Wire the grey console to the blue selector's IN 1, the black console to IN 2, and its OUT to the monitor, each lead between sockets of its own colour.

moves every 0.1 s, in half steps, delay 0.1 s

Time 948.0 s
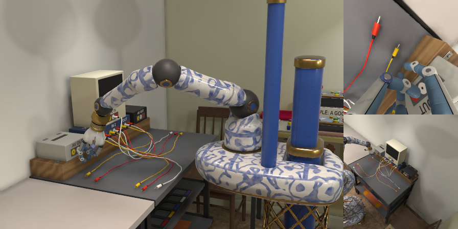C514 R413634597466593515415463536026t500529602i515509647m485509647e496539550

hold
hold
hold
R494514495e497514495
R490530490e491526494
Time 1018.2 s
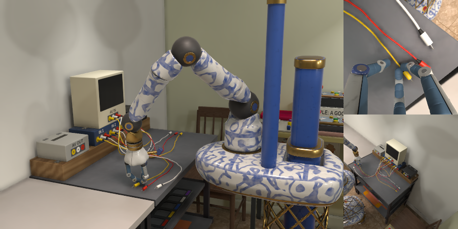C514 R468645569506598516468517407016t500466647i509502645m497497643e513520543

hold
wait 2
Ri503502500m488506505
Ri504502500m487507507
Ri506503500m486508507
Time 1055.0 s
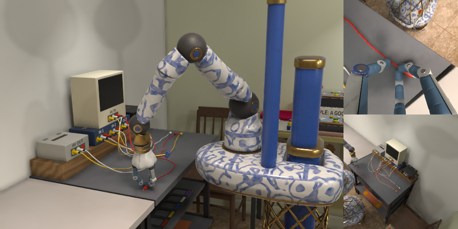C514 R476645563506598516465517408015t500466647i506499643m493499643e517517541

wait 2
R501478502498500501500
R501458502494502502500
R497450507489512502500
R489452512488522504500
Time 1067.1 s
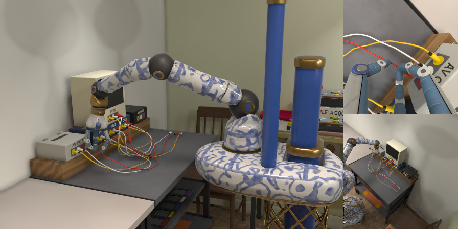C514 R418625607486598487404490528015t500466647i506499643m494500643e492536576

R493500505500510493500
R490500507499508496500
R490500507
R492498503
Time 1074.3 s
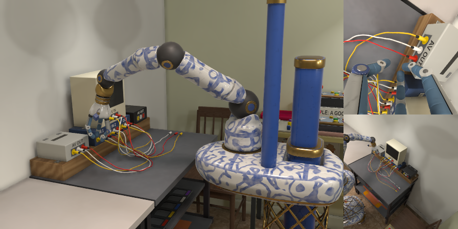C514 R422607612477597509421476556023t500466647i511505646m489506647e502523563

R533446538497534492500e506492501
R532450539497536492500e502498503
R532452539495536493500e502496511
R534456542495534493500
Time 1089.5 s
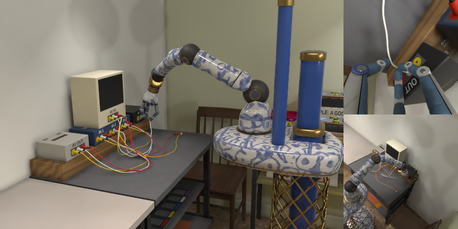C514 R463623732464592513414462533018t500465647i508496643m493496643e525530661

R486504507506500515500i491507498m507507499
Ri491510500m506510501
R492502503501500497500i493510501
R498502501497500492500i491507500m508509500
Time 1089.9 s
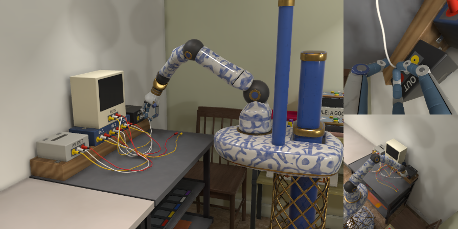C514 R462622733457589516417454531021t500465647i509493642m494493642e526528662

R502500499494500485500i491506498m508508499
R503500498492500478500
R505500497490500475500
R509498496490500475500
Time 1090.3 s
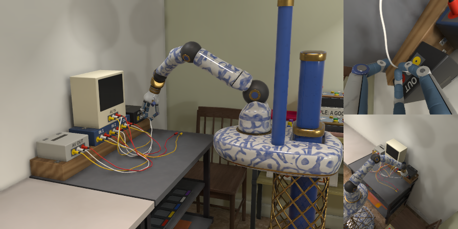C514 R464622732469594512412467533017t500466647i508499645m494499644e523533661

R508500497494500485500i491501496m509500496
R504500499498500494500m509497495
Ri491500496
hold
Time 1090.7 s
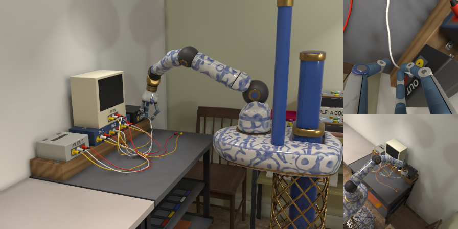C514 R465622732478597509409476534017t500466647i508503645m494503645e522536662

Ri504502500m496502500
Ri507503500m494504500
Rm494503500
hold
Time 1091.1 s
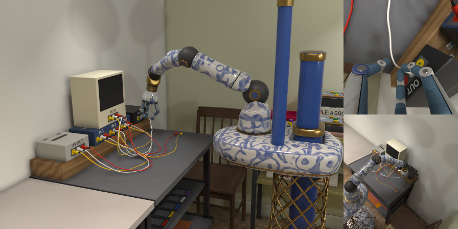C514 R465622732478597508409477534022t500466647i512505645m490505645e522536662

Ri499500501m500500501
Ri497499501
Rm502500501
hold
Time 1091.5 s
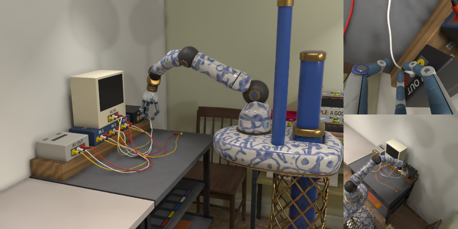C514 R465622732478597508409477534024t500466647i512506646m489506646e522536662

Ri498500500m501500501
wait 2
R511482495500504500500
R522466490500510500500i499500500
R525464487498520497500
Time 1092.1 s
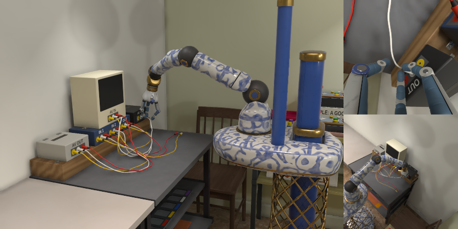C514 R467620731478597509410476537022t500466647i510506646m490506647e523532660

R525470490496528491500
R527476493494532487500
R531480496492534488500
R532484497490532490500
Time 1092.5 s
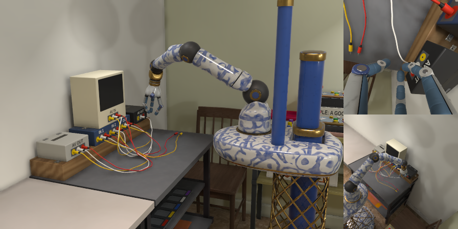C514 R473614729487599509419484556022t500466647i510506646m490506647e523530656

R530488498489532488500e493512500
R530494498489534488500
R529498497489534488500
R530500498489532491500
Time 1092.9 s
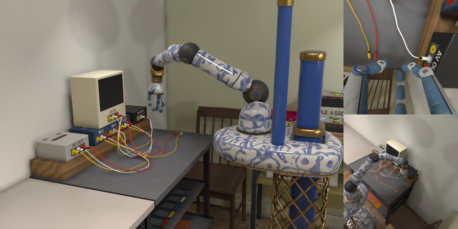C514 R480612728497600504435495576022t500466647i510506646m490506647e522532657

R530502498487532492500
R530504498487534492500
R530506498488534494500
R531508496488534496500
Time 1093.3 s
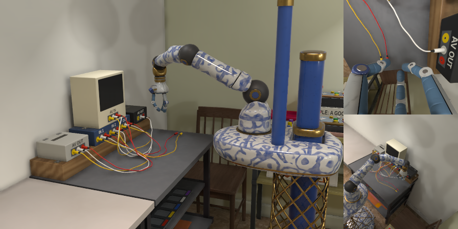C514 R487612728503600495457506590022t500466647i510506646m490506647e522533661

R531508496488534496500
R529508497488534496500
R530510498489534498500
R532512497493534500500e500500500
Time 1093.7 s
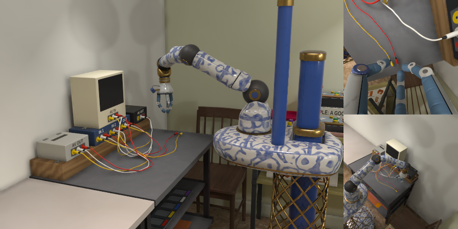C514 R494614727503599485482515597022t500466647i510506646m490506647e524533664

R534514496497536499500
R531516496500536500500
R532516497500536500500
R532520497500536500500
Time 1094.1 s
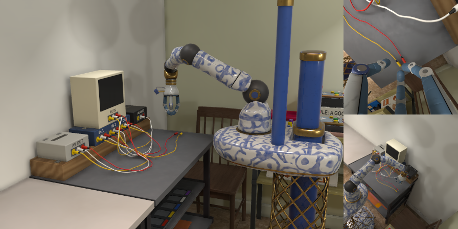C514 R501618726498598483509517598022t500466647i510506646m490506647e524532662

R528526498500536500500
R522530500500532500500
R514532503500530500500
R507532503502526499500
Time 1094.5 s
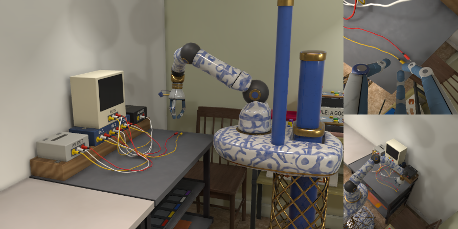C514 R507624726493598484534518592022t500466647i510506646m490506647e523533662

R504532502502520499500
R502534503500512500500e489524505
R501532504
R499518503
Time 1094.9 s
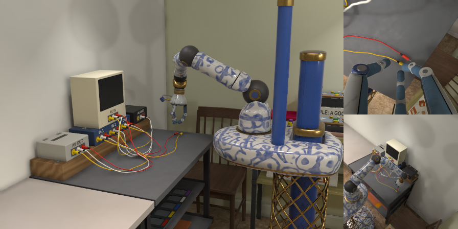C514 R507631727492598485546517587022t500466647i510506646m490506647e521537663

R500504500
hold
R500500500
hold
hold
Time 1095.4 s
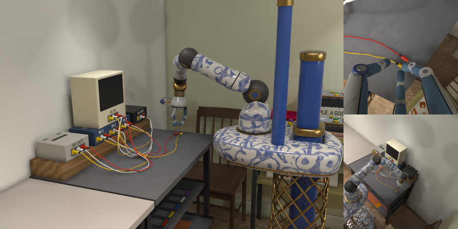C514 R507633727492598485546517587022t500466647i510506646m490506647e521537663

R493512493
R484526487
R480532485
R483534485500498500500
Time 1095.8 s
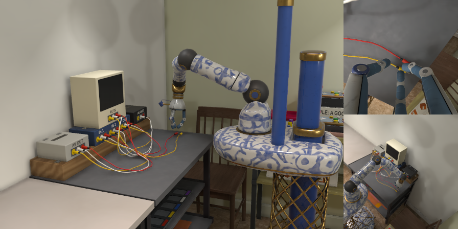C514 R504638724492598485546517587022t500466647i510506646m490506647e520540662

R489532491
R494530495
R496524498
R500518500
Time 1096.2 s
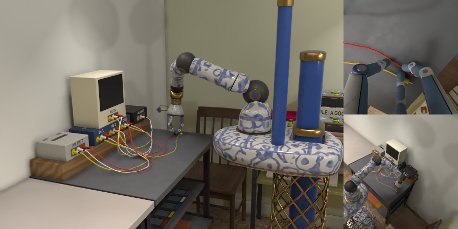C514 R502644723492598485545517587022t500466647i510506646m490506647e518543662

hold
R500502500
Ri500501500m500502500
Ri501501501
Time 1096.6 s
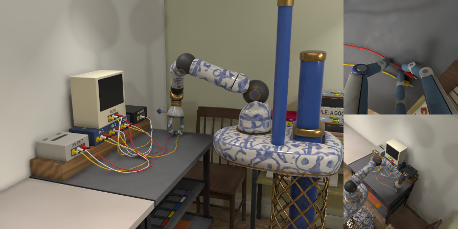C514 R503645723492598485545517587021t500466647i510505646m490505646e518543663

Rm499503501
R500502500i502502501m499504501
Ri492496496m509497496
Ri487493492m513493492
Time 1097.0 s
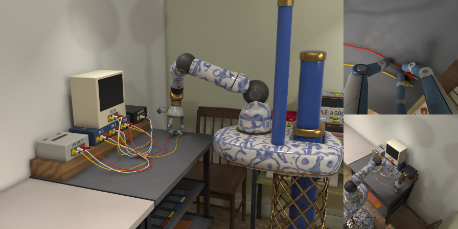C514 R503645723492598485545517587021t500466647i509506646m490506646e518543663

hold
Ri490496494m510496494
Ri491500496m508500496
Ri492501497m508501497
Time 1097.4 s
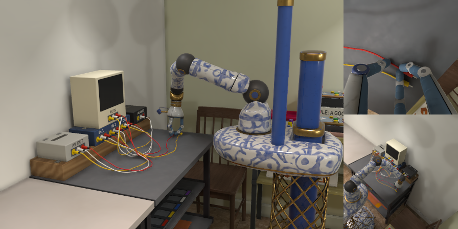C514 R503646723492598485545517587017t500466647i507501644m492501644e518544663

hold
Ri493501497
Rm507500497
hold
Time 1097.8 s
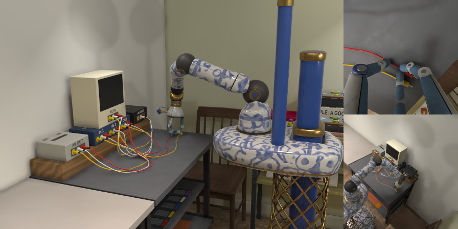C514 R503645723492598485545517587017t500466647i508502645m492503645e518543663

hold
Ri486495491m513494491
hold
Ri487495492m513495492
Ri488498494m512498494
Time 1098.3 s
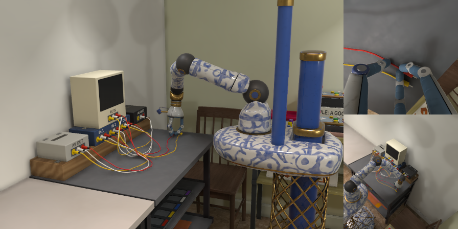C514 R503645723492598485545517587016t500466647i507499643m492500643e518544663

Ri489499494
hold
hold
hold
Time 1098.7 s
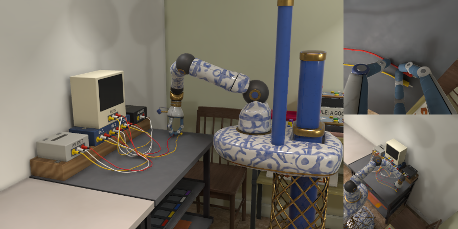C514 R503645723492598485545517587016t500466647i507499643m493500643e518544663

hold
R499484498503498498500
R501470497508494497500
R501466497511484498500e497482471
R501470497512474496500
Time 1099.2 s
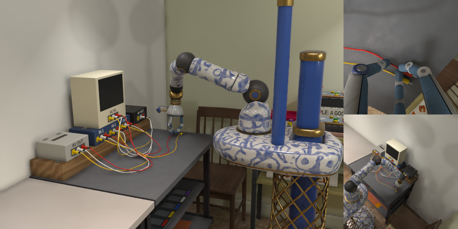C514 R503641723493599488542513590016t500466647i507499643m493500643e518540658

R499472498515470497500
R499470498515468497500
R497472499516468499500
R494476502514468500500
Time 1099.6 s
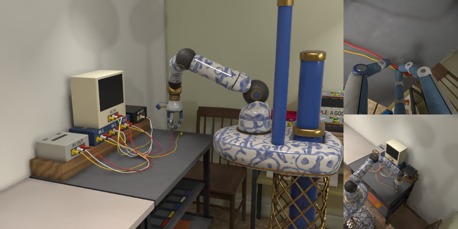C514 R502635723497600498520502598016t500466647i507499643m493500643e519535652

R491476504513466501500
R489478505514466503500
R489480505512466504500e508482487
R489480505508466504500e509484496
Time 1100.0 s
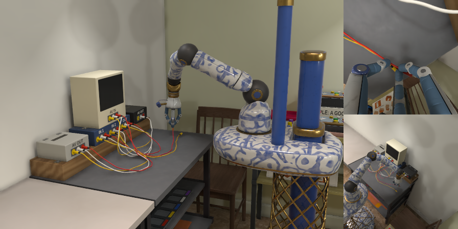C514 R500630724494600508494492599016t500466647i507499643m493500643e520530648

R486480507504464502500
R485480510499464503500
R485484510498464504500
R485484510498464504500
